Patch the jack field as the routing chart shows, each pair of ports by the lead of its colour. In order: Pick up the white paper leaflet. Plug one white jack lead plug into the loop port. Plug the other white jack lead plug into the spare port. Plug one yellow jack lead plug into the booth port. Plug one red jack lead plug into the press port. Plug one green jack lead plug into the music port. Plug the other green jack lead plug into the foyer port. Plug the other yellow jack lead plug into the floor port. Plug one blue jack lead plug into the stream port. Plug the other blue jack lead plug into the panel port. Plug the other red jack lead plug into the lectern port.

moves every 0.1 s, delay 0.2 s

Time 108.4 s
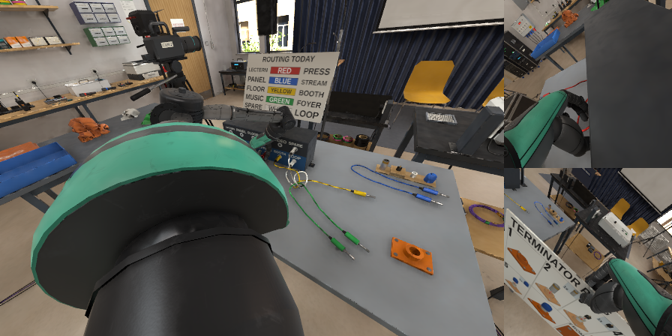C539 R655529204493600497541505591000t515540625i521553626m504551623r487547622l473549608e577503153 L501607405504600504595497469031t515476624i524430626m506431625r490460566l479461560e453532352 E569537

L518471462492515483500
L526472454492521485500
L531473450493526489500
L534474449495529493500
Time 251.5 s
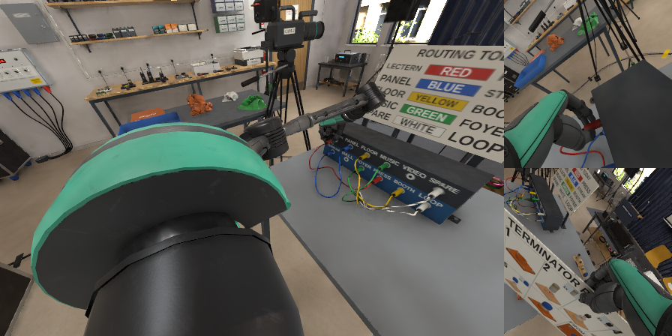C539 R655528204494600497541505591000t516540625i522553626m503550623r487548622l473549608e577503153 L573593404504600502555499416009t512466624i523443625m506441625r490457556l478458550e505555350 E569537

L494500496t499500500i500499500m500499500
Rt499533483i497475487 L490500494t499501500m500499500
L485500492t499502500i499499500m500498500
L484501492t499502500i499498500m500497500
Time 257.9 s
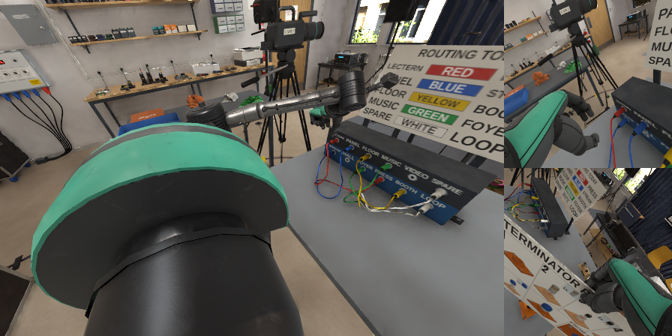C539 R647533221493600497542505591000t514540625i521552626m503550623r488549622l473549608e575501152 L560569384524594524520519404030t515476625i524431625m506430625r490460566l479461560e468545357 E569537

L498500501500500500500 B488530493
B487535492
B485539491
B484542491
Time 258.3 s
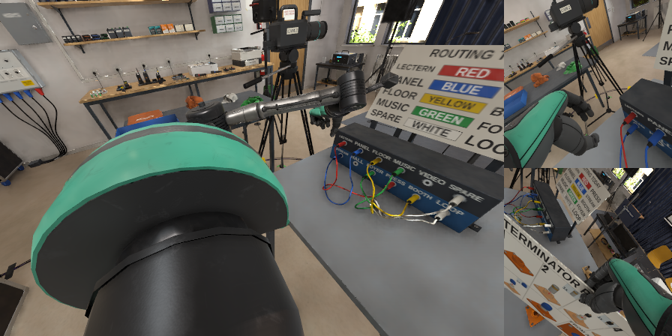C539 R647533221493600497542505591000t514540625i521552626m503550623r488549622l473549608e575501152 L560569384524594524520519404030t515476625i524431625m506430625r490460566l479461560e469545357 E569537

B483546490
Rt499534483r500495498 B482549489
B481551489
B480552489
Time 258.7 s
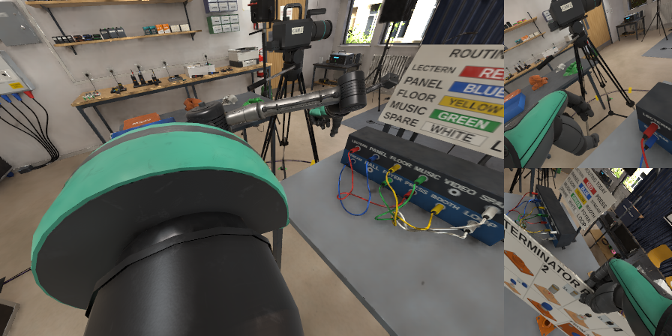C539 R647533221493600497542505591000t515540625i521552626m503550623r488549622l473549608e575501152 L560569384524594524520519404030t515476625i524431625m506430625r490460566l479461560e469545357 E569537

B480554488
B480555487
B480555488
B480555488
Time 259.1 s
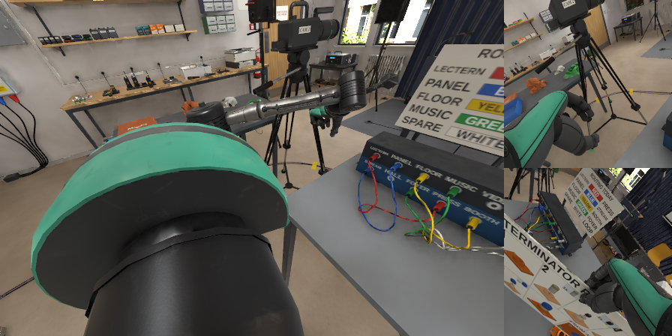C539 R647533221493600497542505591000t515539625i521552626m503550623r487548622l473549608e575501152 L560569384524594524520519404030t515476625i524431625m506430625r490460566l479461560e469545357 E569537

B480554488
B480553488
B480551489
B481550489
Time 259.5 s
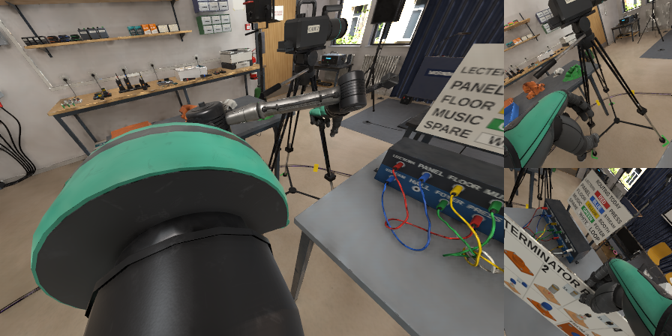C539 R647533221493600497542505591000t515539625i521552626m503550623r487548622l473549608e575501152 L560569384524594524520519404030t515476625i524431625m506430625r490460566l479461560e469545356 E569537

B483547489
B484544490
B485540491
B486537492
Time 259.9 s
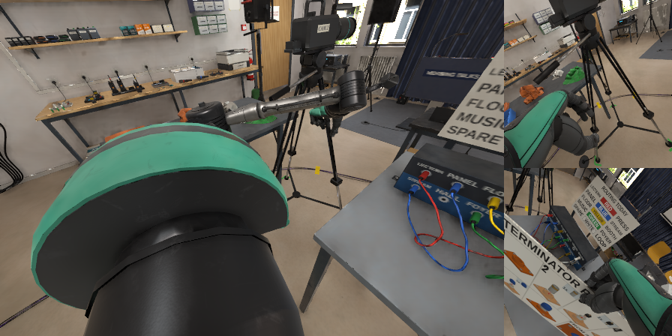C539 R647532221493600497542505591000t515539625i521552626m503550623r487548622l473549608e576501152 L560569384524594524520519404030t515476625i524431625m506430625r490460566l479461560e469545356 E569537

B488533493
B489528494
B491523495
B493518496
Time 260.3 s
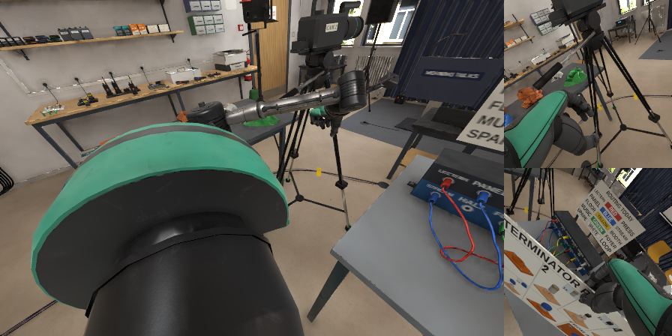C539 R647532221493600497542505591000t515539625i521552626m503550623r487548622l473549608e576501152 L560569384524594524520519404030t515476625i524431625m506430625r490460566l479461560e469545356 E569537

B495514497
B497509498
hold
hold
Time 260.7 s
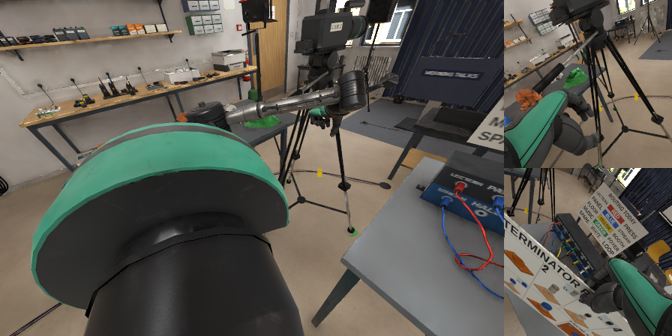C539 R647533221493600497542505591000t515539625i521552626m503550623r487548622l473549608e576501152 L560569384524594524520519404030t515476625i524431625m506430625r490460566l479461560e469545356 E569537

hold
hold
hold
hold
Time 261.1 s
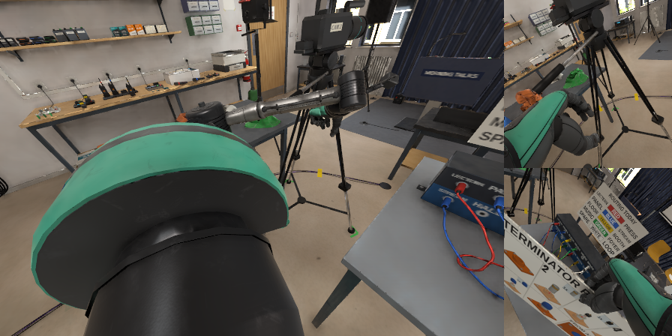C539 R647533221493600497542505591000t515539625i521552626m503550623r487548622l473549608e575501152 L560569384524594524520519404030t515476625i524431625m506430625r490460566l479461560e469545357 E569537

R499506502500501500500
R500514502499502501500
R501522503498503501500
R502525504498504501500
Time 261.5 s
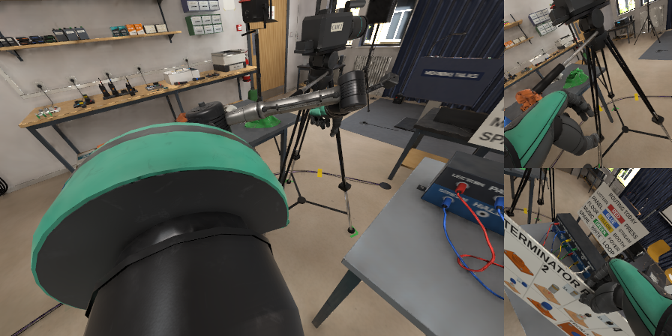C539 R647535221493600497543506590000t515539625i521552626m503550623r487548622l473549608e576502152 L560569384524594524520519404030t515476625i524431625m506430625r490460566l479461560e469545356 E569537

R503527505499504500500
R504525507499503500500
R507521511497502500500
R510518516496502501500
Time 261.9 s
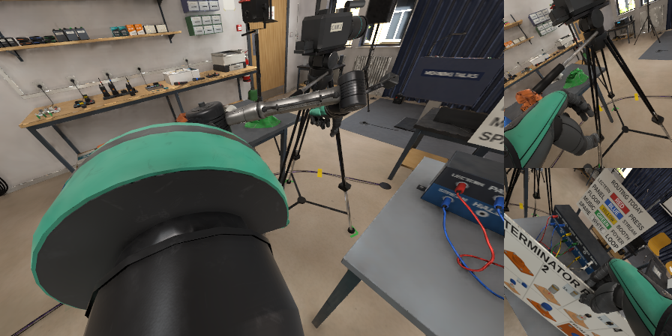C539 R648546223492600495548509588000t515539625i521552626m503550623r487548622l473549608e577504152 L560569384524594524520519404030t515476625i524431625m506430625r490460566l479461560e469545356 E569537

R514514520495502502500
R515511522494502502500t499535482i498476487r502494497
R515510522494502502500
R514510519494501501500
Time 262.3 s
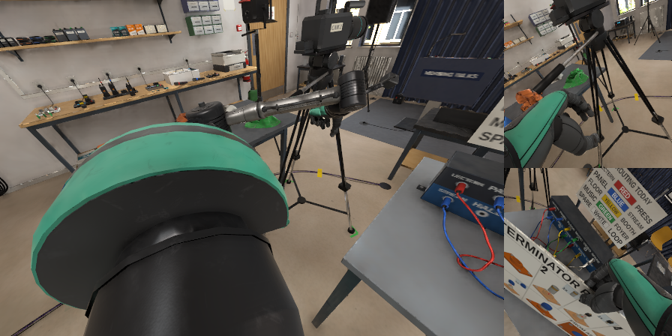C539 R653552230489599488549516586000t514539625i521551626m503550623r487549623l473550608e582505163 L560569384524594524520519404030t515476625i524431625m506430625r490460566l479461560e469545356 E569537

R512509515495501501500i499477488
R509508511496501501500
R506505506
hold
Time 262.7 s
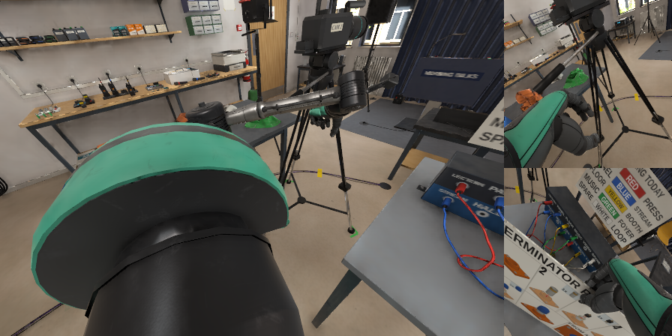C539 R657555237486597481550523584000t514539625i520551625m503551623r487549623l472550609e586507177 L560569384524594524520519404030t515476625i524431625m506430625r490460566l479461560e469545356 E569537

hold
Rt500535482i499478489
hold
R501501500t499520492i500487495m502495497r501496498
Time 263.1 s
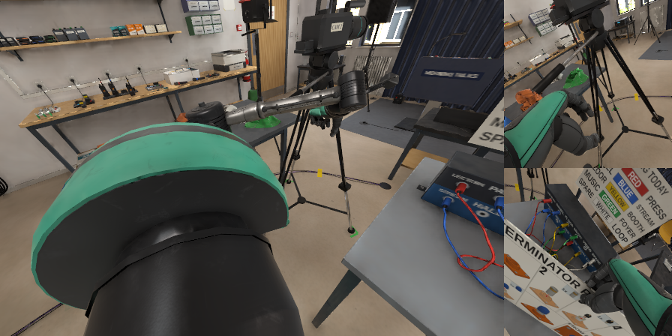C539 R658556237486597480550524583000t514539625i520551626m502551623r487549623l472550609e586508178 L560569384524594524520519404030t515476625i524431625m506430625r490460566l479461560e469545356 E569537

Rt500502500i499499500m500499500r500499500l500499500
Rt500499500i499501500m500501500r500501500l500501500
R500500499t499499500i498503500m499502500r500502500l499502500
Rt499499499i500505500r500503500
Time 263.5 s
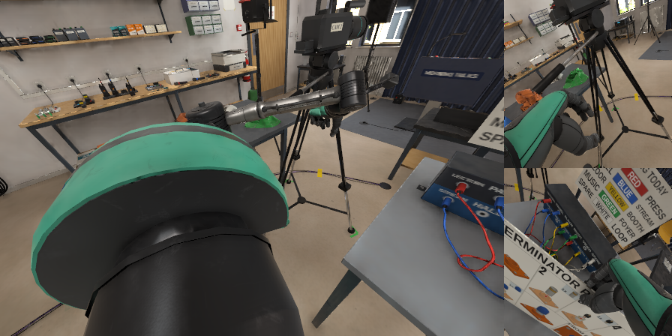C539 R658556237486597481550524583000t515536626i520552626m503551624r487550623l472551609e586508178 L560569384524594524520519404030t515476625i524431625m506430625r490460566l479461560e469545356 E569537

R501499499t500499499i500504500m499503500r500503500l500503500
R501496500t500495499i500510500m500508501r501508500l502507500
R501490502t500489498i500519497m500514501r500519501l500515500
R501482504t500486499i500515497m501517501r500522500l500515501
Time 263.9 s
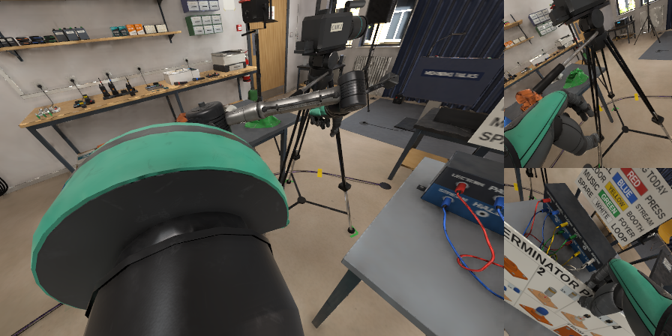C539 R658555237487597481550524583006t514534625i520555627m502556624r487554623l473555609e586508178 L560569384524594524520519404030t515476625i524431625m506430625r490460566l479461560e469545356 E569537

R502474505t501486500i501517499m501517501r500513499l499514501
R501467502m501510501r500508498l500513500
R497463496i501506501
R492463489m501501500
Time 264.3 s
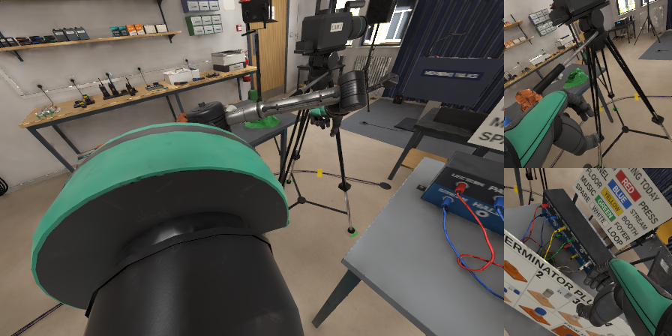C539 R659546239487597481550523583042t515518624i521575625m503576625r487574622l472574610e585506184 L560569384524594524520519404030t515476625i524431625m506430625r490460566l479461560e469545356 E569537

R487466483l500502500
R485472480
R486477481
R489482485
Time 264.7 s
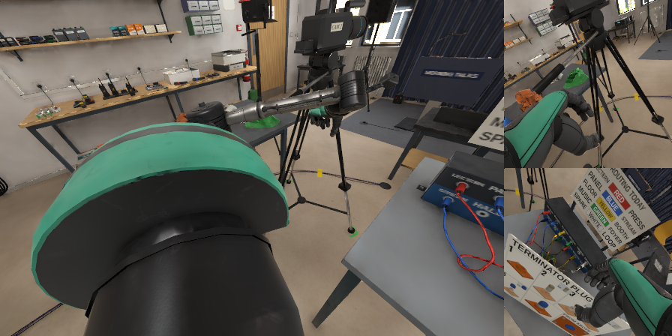C539 R655532233487597481550523583045t515516624i521577625m504576625r487577622l472579609e582500179 L560569384524594524520519404030t515476625i524431625m506430625r490460566l479461560e469545356 E569537

R492486489
R494490493
hold
hold
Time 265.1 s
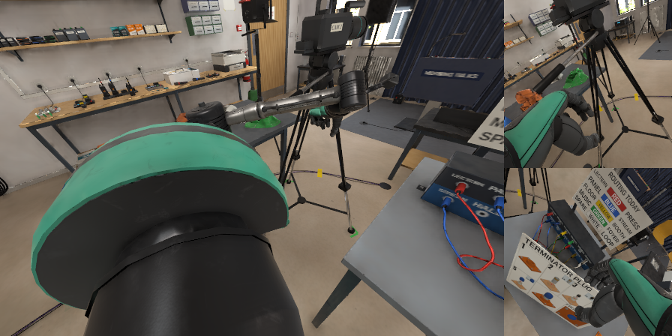C539 R651526228487597481550523583045t515516624i521577625m504577625r487577622l472579609e580497174 L560569384524594524520519404030t515476625i524431625m506430625r490460566l479461560e469545356 E569537

hold
R498499496t500498500i500502500m500503500r500503500l500502500 Lt500502500i500498500m500498500
R494498492t500493500i500508500m500508500r500508500l500508500 Lt500508500i500492500m500493500
R491496487t500487500i500513500m500513500r500513500l500512499e492493483 Lt500513500i500487500m500487500
R488495484t500488500i500512500m500512500r500512500l500511498 Lt500515500i500485500m500485500
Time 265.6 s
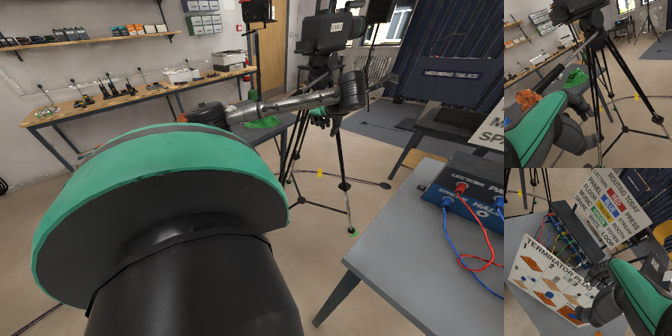C539 R650526227487597480550524583048t515515624i521578625m504578625r487579622l472581609e579497171 L560569384524594524520519404032t515477625i524429625m506429625r490460566l479461560e469545356 E569537

R486494481 Li500490500
R485494480
R486495481
R488496484
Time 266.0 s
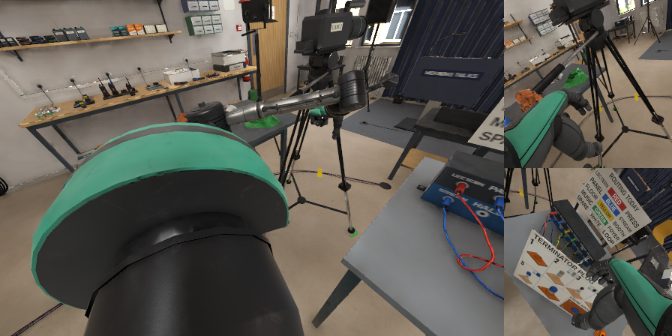C539 R646524220487597481550523583074t515503625i521591625m504591625r487592622l472594608e575494162 L560569384524594524520519404063t515492625i524414625m507414625r490460566l479461560e469545356 E569537

R491497488
R493497492
R496498496
hold
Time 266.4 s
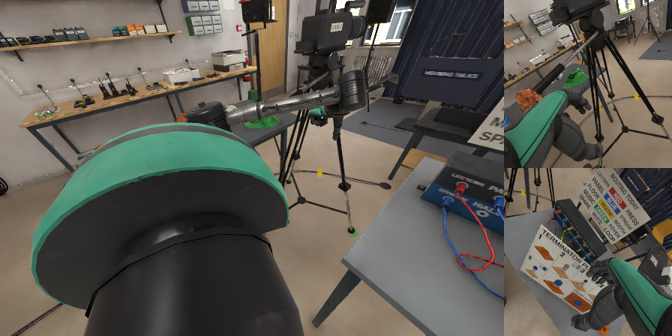C539 R641522214487597481551523583075t515502624i521591625m504592625r487592622l472594608e572494156 L560569384524594524520519404065t515493625i524413625m507413625r490460566l479461560e469545356 E569537

hold
hold
hold
hold
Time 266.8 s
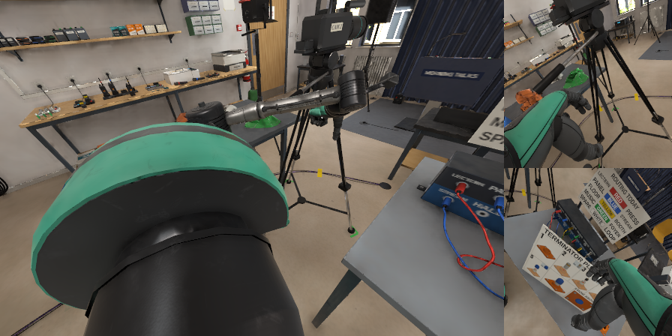C539 R640522214487597481550524583075t515502624i521591625m504592625r487592622l472594608e572494155 L560569384524594524520519404065t515493625i524413625m507413625r490460566l479461560e469545356 E569537

hold
hold
hold
hold
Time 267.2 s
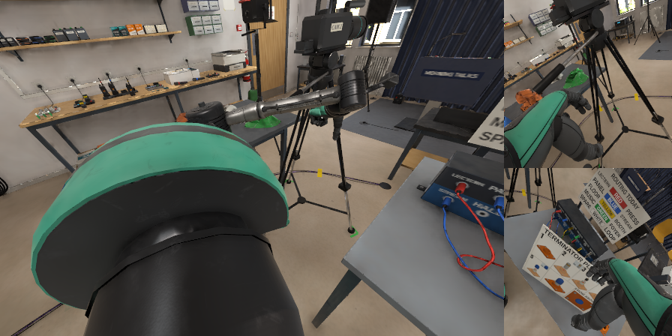C539 R640522214487597481550524583075t515502624i521591625m504592625r487592622l472594608e572494155 L560569384524594524520519404065t515493625i524413625m507413625r490460566l479461560e469545356 E569537

hold
hold
hold
hold
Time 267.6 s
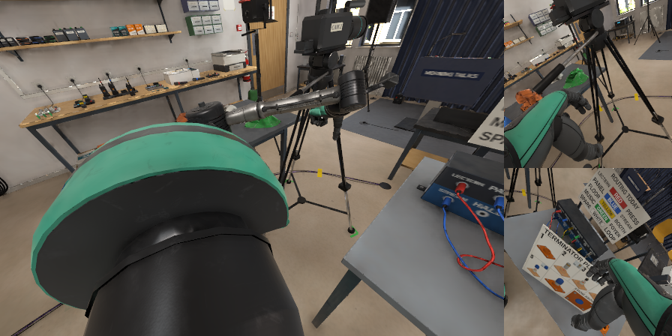C539 R640522214487597481550524583075t515502624i521591625m504592625r487592622l472594608e572494155 L560569384524594524520519404065t515493625i524413625m507413625r490460566l479461560e469545356 E569537

done
